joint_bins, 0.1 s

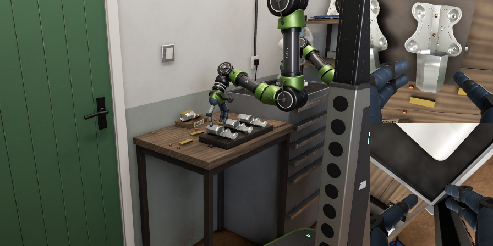R joints 7 -7 133 37 -103 131, 408 -196 187, 0 0 -100, -52 -85 0, 39, tips 0 -29 145, 12 28 146, -12 28 146. L joints 10 -12 121 -42 -105 -101, 358 342 96, 0 1 -100, -21 98 1, 65, tips 0 42 145, 12 -41 147, -12 -41 147. Torso joints 727. Base. Camera -891 1354 558, 80 -53 -28, -56 -83 -2

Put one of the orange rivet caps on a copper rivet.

128 128 128 128 128 128 79 128 128 128 128 128 128 128 128 128 128 128 128 128 128 128 133 128 128 128 128 128 128 128 128 128 128 128 128 128
